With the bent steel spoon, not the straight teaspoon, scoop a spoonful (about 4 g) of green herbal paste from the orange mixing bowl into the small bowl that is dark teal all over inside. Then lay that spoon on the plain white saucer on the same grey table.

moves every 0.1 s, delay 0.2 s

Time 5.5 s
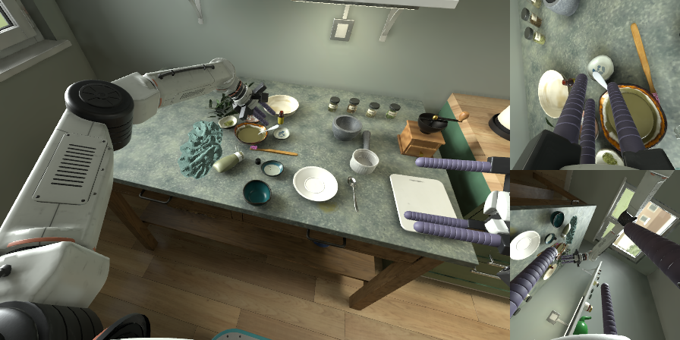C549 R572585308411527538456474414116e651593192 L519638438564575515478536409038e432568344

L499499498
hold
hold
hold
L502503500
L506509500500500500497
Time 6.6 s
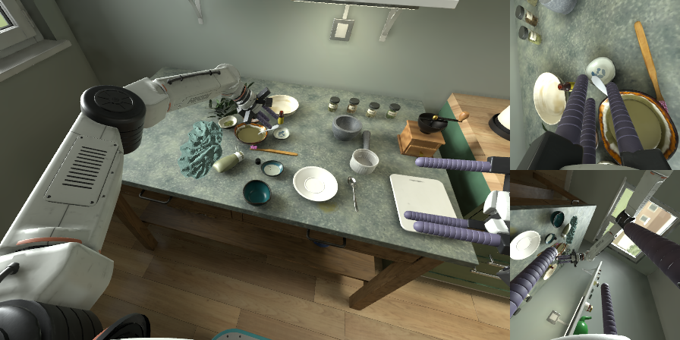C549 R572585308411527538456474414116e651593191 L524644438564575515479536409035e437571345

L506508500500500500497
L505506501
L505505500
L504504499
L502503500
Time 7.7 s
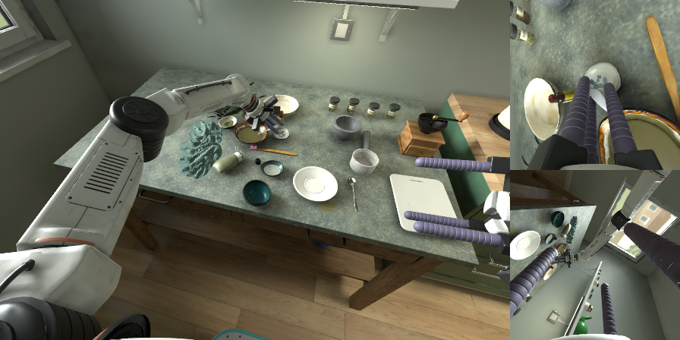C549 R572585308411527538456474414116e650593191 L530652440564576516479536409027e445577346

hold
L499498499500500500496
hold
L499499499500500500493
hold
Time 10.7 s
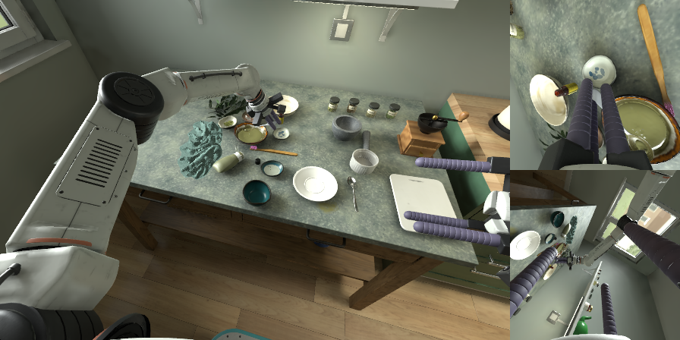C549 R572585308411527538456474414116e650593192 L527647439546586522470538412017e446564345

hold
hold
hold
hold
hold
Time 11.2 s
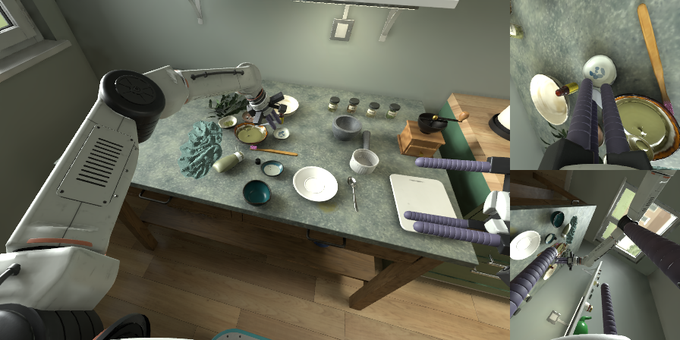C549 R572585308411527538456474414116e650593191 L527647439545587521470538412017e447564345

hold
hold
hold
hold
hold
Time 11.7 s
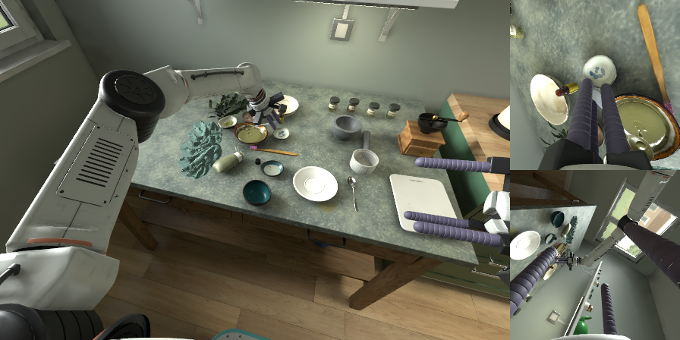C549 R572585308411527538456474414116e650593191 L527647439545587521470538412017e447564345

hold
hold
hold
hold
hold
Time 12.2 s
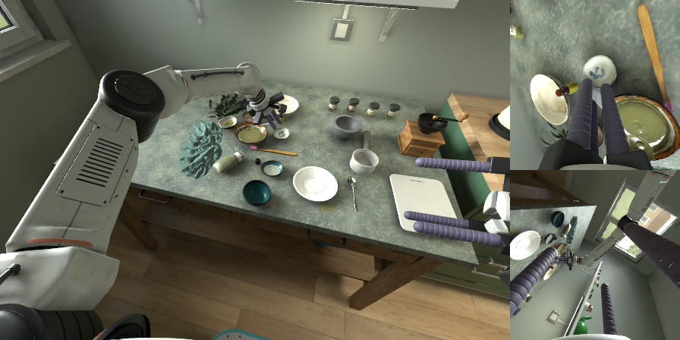C549 R572585308411527538456474414116e650593191 L527647439545587521470538412017e447564345

hold
hold
hold
L501499499501500496500
L504500500502500491500
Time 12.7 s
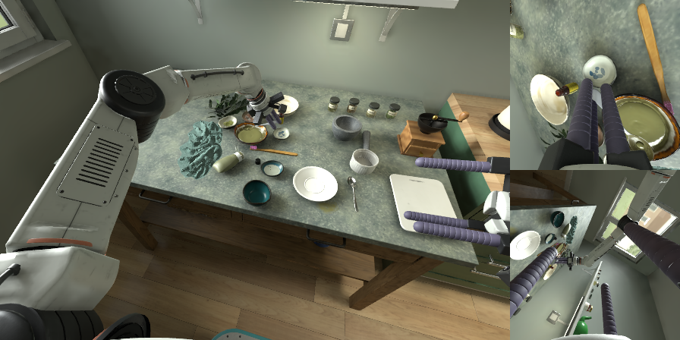C549 R572585308411527538456474414116e650593191 L527647439545587521470538412017e447564345

L505501500502500487500
L505503500502500486500
L502505500502500489500
L499508499501500493500
L497508498
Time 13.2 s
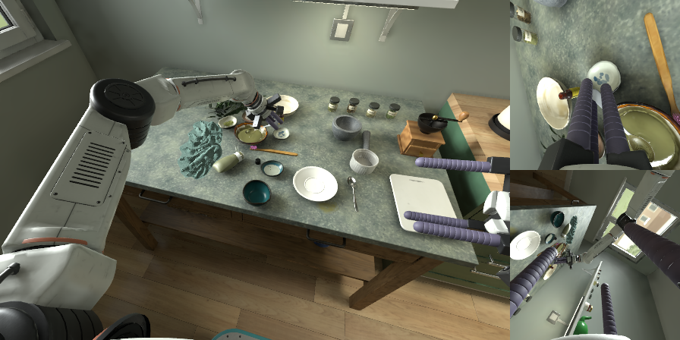C549 R572585308411527538456474414116e651593191 L530648439560576524477545414017e439570345

L495507498
L494504498500500501500
L493502498500500502500
L494500498500500502500
L496500498500500502500
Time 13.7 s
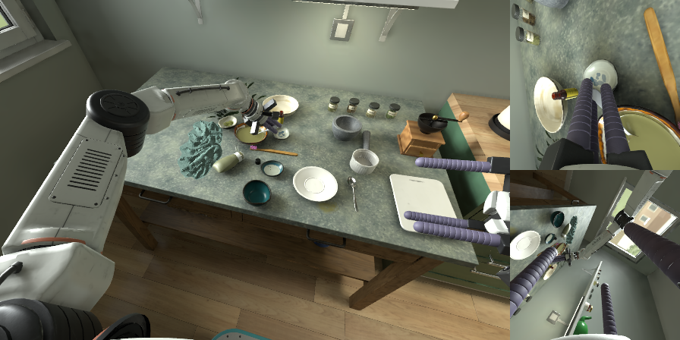C549 R572585308411527538456474414116e650593191 L528652439563574524479546414017e437573345

L498501498499500505500
L500499499498500508500
L500490499498500512500
L500483499498500514500
L499485499499500510500
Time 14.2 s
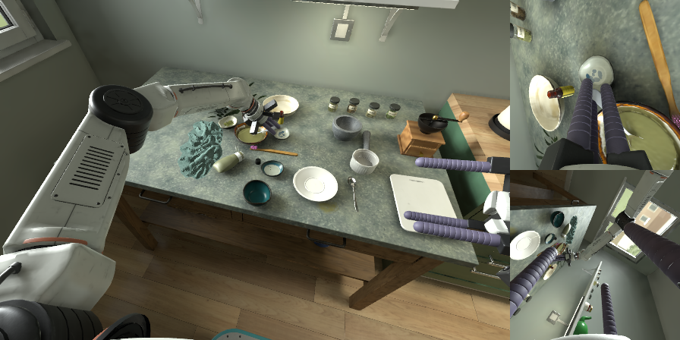C549 R572585308411527538456474414116e651593191 L527653438557579523475543413017e440570345

hold
L498499499
hold
hold
hold
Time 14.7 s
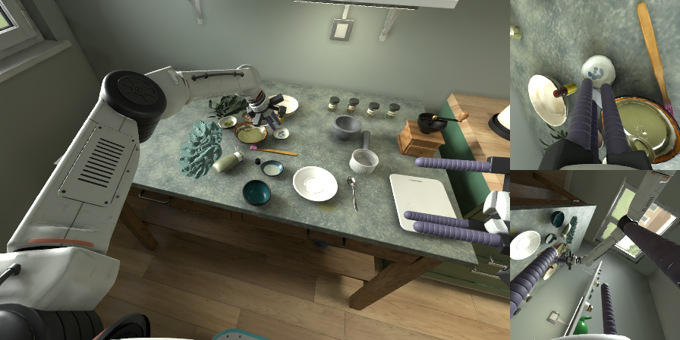C549 R572585308411527538456474414116e650593192 L527648439546586521470538412017e447564345

hold
hold
hold
hold
hold
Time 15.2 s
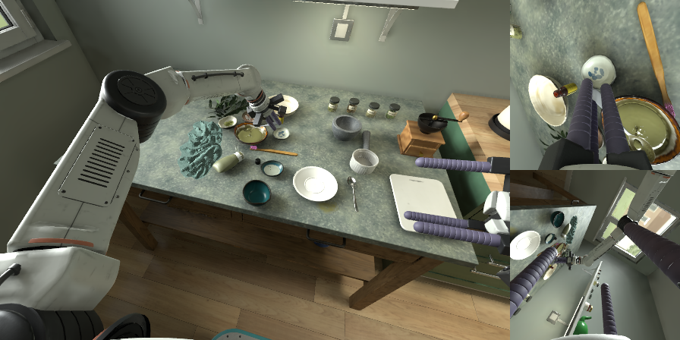C549 R572585308411527538456474414116e650593191 L527648439546586521470538413017e447564345

hold
hold
hold
hold
hold
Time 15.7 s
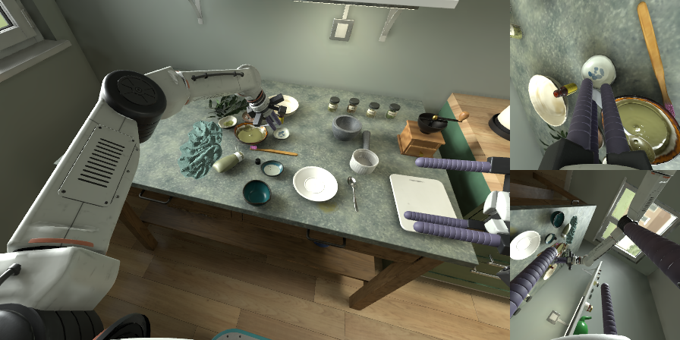C549 R572585308411527538456474414116e650593191 L527648439546586521470538413017e447564345

hold
hold
hold
hold
R493504502497502501497
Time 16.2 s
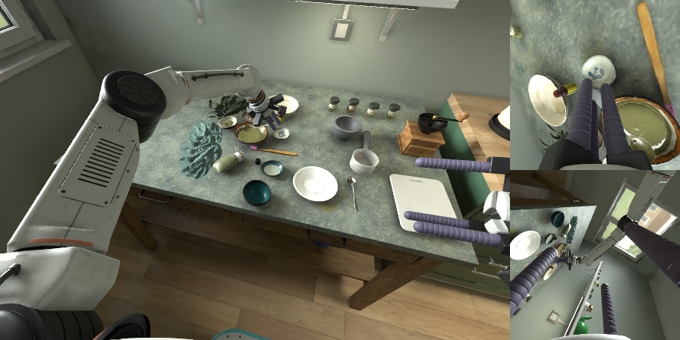C549 R572585308411527538456474414116e650593191 L527648439546586521470538413017e447564345

R487510506493505501489
R482516510489507502500
R478520513487509503493
R476522514486510503500
R476522514485510503493
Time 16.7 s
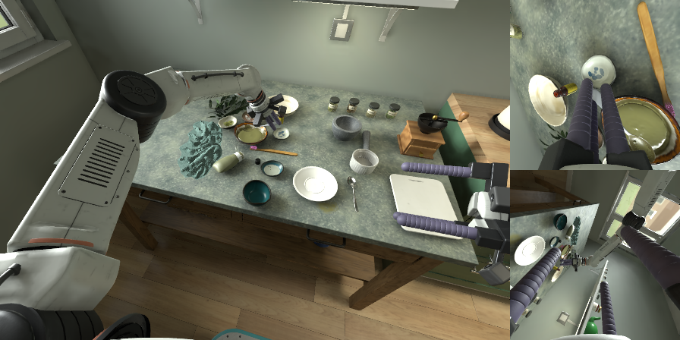C549 R568589311413529540451464420105e652590193 L527648439546586522470538413017e447564345

R476522514484510503500
R475522514485510503493
R475523514485511503500
R476523513485511503493
R477522512485510503500e499462544
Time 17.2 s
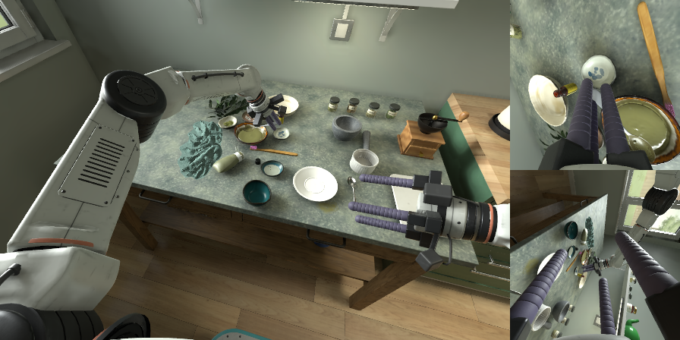C549 R555602320419536546442441444084e656574205 L527648439546586522470538413017e447564345

R478521512486509502492e496465546
R479519512487509502500e492466547
R480517511488508502500e488465546
R481516509489507502493
R483515508490507502500
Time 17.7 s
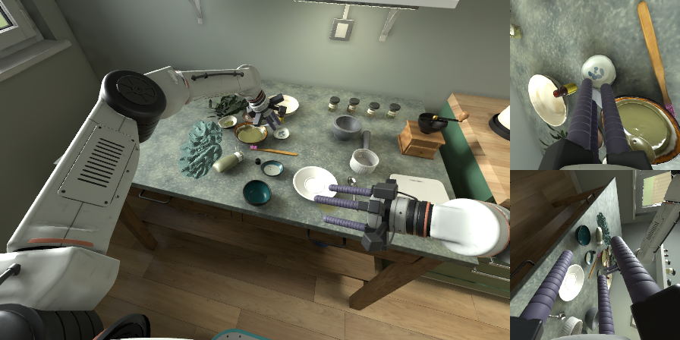C549 R543614327425545549438426473069e655554228 L527648438546586521470538412017e447564345

R484514508490507502500
R483515509490508502493
R481518510488509502500
R478521511487509503493
R477522512486509503500
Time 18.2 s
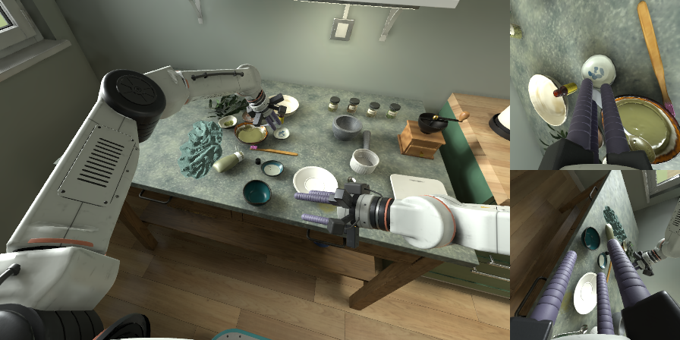C549 R534623333430552549440420498055e642534251 L527648438546586521470538413017e447564345

R476522513485510503493
R476522513485510503500e460493542
R476522511485510503493e459496539
R477521511486510503500e461499534
R478521511486509503496e464503530
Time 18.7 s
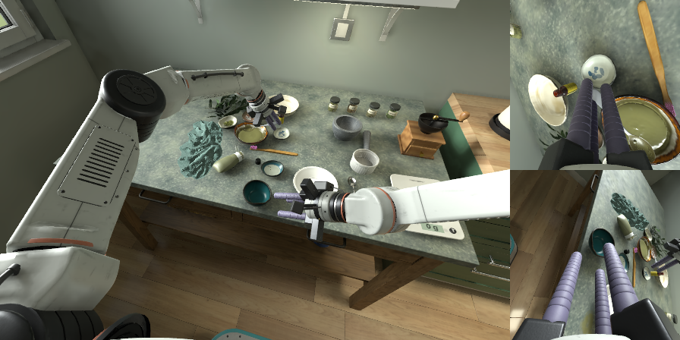C549 R521636340435561545447421531041e622526275 L527648438546586521470538412017e447564344

R481517509488507502500e471505523
R486513507491506502500e479506517
R493506503495504501500e489505509
Re498503503
hold
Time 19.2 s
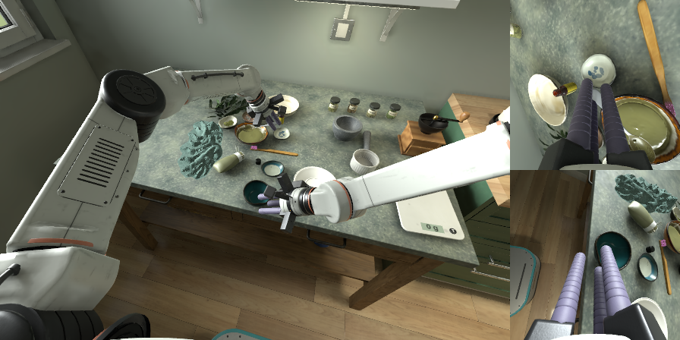C549 R510647346438568539458429556030e604527290 L527648438546586521470538412017e447564344

hold
R500500499
hold
R498502500
R493507500e490506509
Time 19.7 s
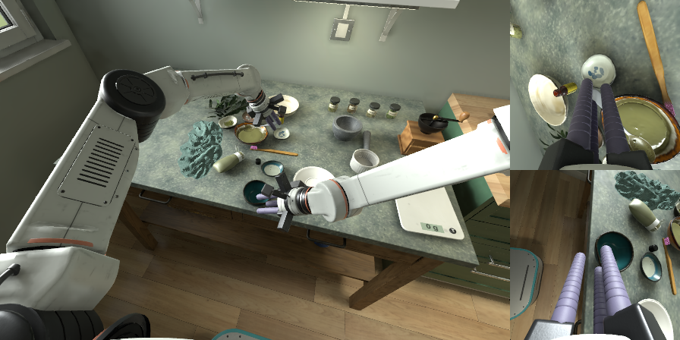C549 R510647346438569539458430558030e602527290 L527648438546586521470538413017e447564344

R488511502501500501500e482507513
R486513505e479508515
R487512506500500500495e481509513
R490510505e487510511
R493508504500500500491
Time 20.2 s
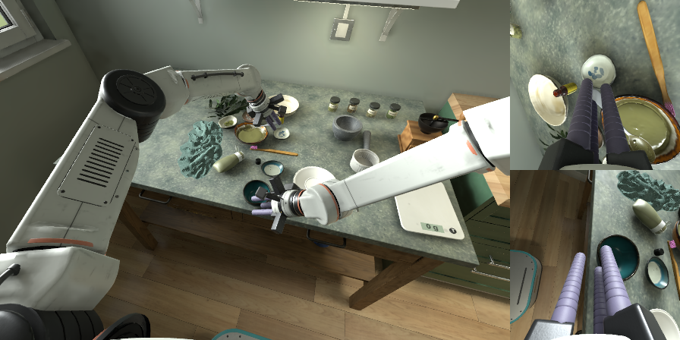C549 R505653348438568539458429557030e593529296 L527648438546586521470538413017e447564344

R494506503
R496505502501500500497
R497502501
R498501500500500500496
R499501500
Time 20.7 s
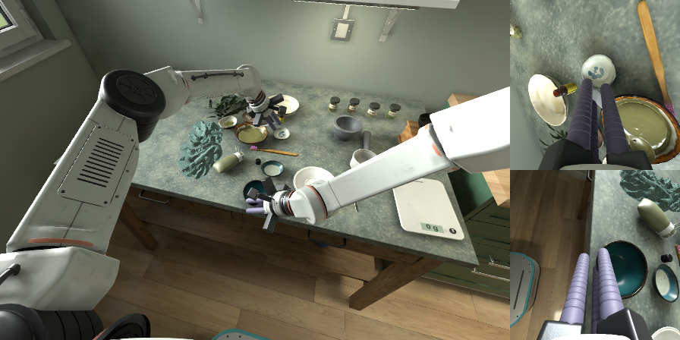C549 R501657350438568539458429557018e589532299 L527648438546586521470538412017e447564344

hold
hold
R500500499500500500486
hold
hold
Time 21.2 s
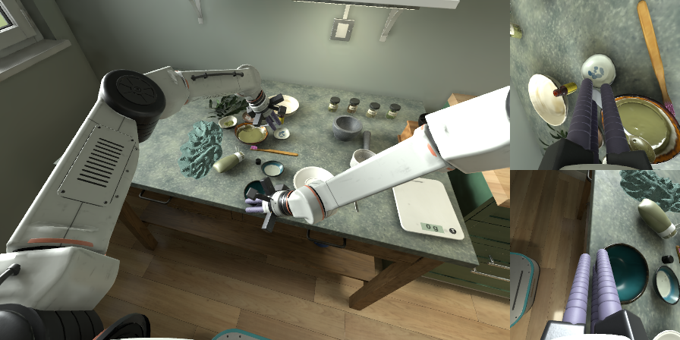C549 R501657351438568539458429557014e589533300 L527648438546586521470538412017e447564344

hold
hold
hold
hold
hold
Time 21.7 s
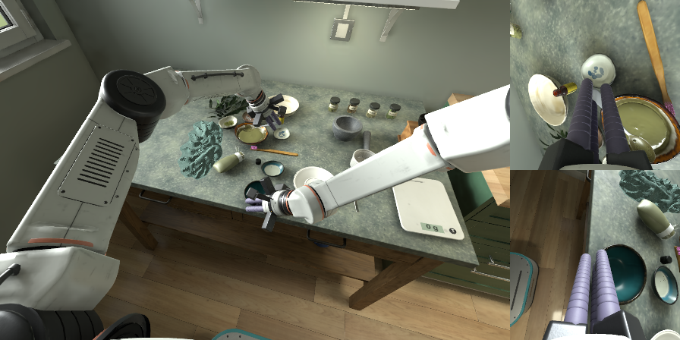C549 R501657351438568539458429557012e589532300 L527648438546586521470538413017e447564344

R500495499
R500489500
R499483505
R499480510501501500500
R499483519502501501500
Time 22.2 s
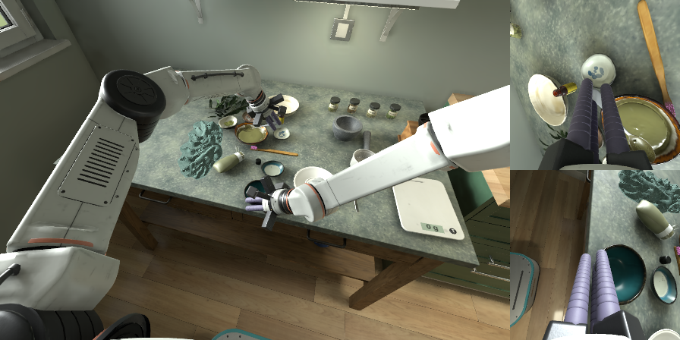C549 R501655351438568538458430558012e590531298 L527648438546586521470538412017e447564344

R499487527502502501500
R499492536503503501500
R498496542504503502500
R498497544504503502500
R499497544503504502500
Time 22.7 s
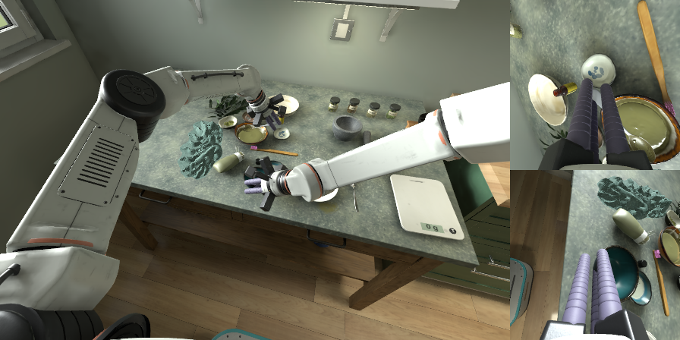C549 R500648365438566542461428557015e592532298 L527648438546586521470538413017e447564344

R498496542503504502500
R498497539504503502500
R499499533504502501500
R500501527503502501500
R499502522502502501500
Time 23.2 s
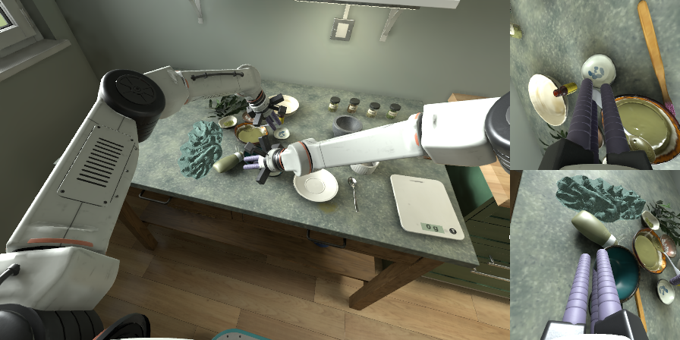C549 R498648389439562549467423555012e593546304 L527648438546586521470538413017e447563344

R499503518502502501500
R499502514502502501500
R500501509
R501499504
R501498500
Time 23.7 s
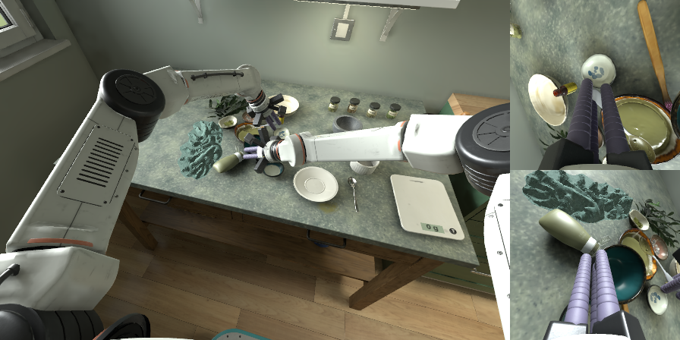C550 R498650401439559553470421554011e592557307 L527648438546586521470538412017e447563344

hold
hold
hold
hold
R500497498
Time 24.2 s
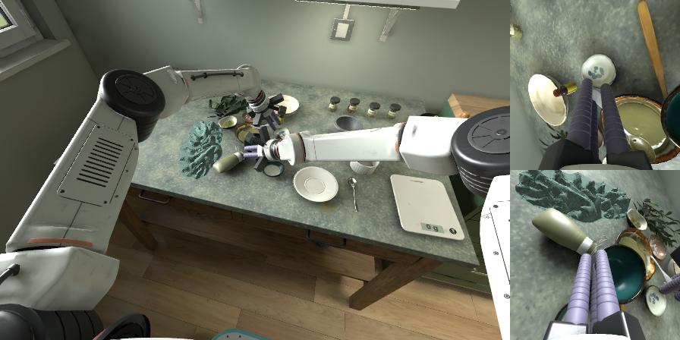C549 R498650403439559553470421554011e592558307 L527648438546586521470538412017e447563344

R500497497
R500497497
hold
hold
L508501499501500493500e495518501
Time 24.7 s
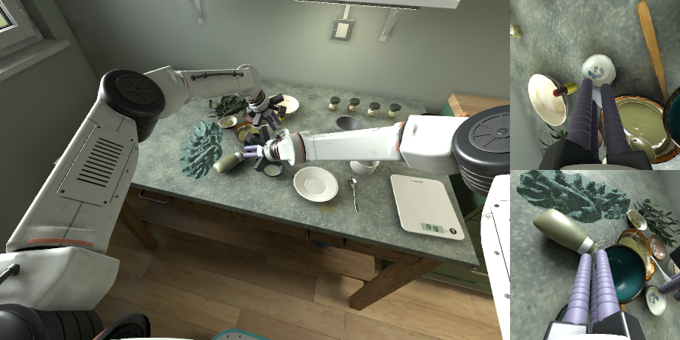C549 R498649402439559553470421554011e592557307 L527648438546586521470538412017e447563344

L513503499503500485500e486525503
L507505499503500485500e482526501
L501503499502500488500e485523500
L499503498501500492500
L498502498501500497500
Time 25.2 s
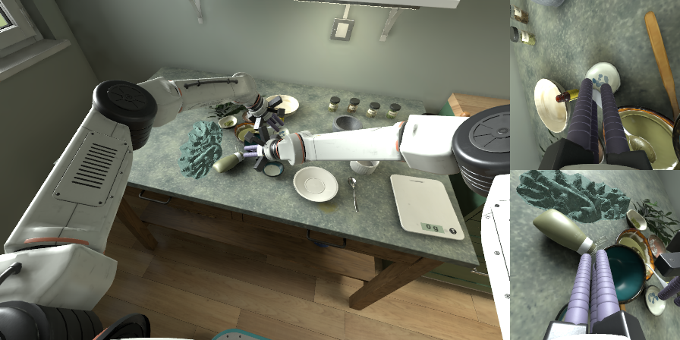C550 R498649402439559553470421554011e592557307 L531650438559578523476544414017e441570344

L497502498500500501500
L496501498500500502500
L495501497500500503500
L495501497500500503500
L498500497499500505500
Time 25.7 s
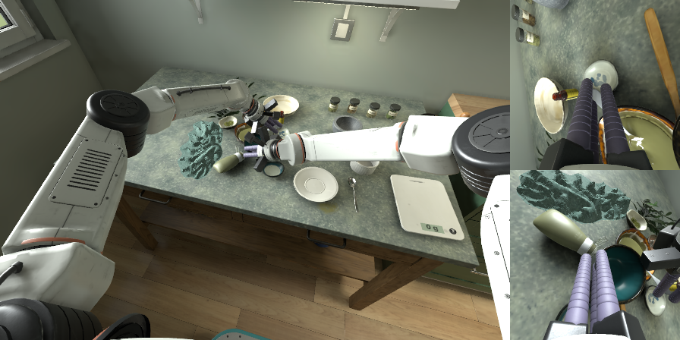C549 R498650402439559553470421554011e592557307 L529652438563574524478546414017e437573344

L501498498499500509500
L504483498498500513500
L505467494498500514500
L506462482499499510500
L508468469
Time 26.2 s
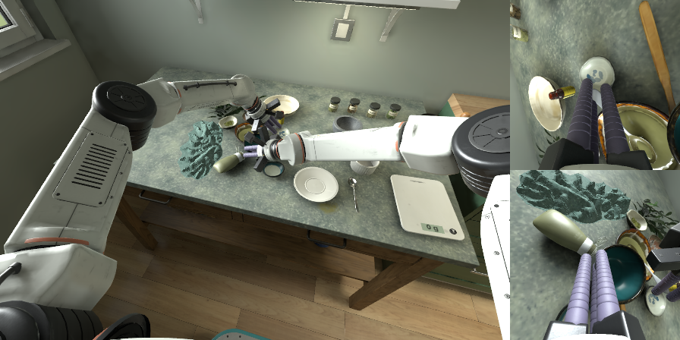C550 R498650402439559553470421554011e592557307 L529648437551583522472540413017e445563344

L508481462500500498500e482476493
L509492461500501494500e476488494
L506493474501501488500
L502486490502501484500
L498482497502501481500
